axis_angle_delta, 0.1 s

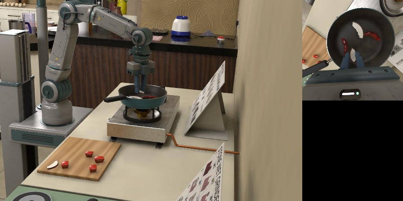R 494 -113 217, 0 0 -100, 68 73 0, 18. Base. Camera 862 -1668 719, -19 93 -32, 98 22 4

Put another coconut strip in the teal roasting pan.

position: -0.3 2.8 -2.8; rotation: 0.00 -0.02 1.00 3.3; gripper: 1.0
base: 0.0 0.0 0.0
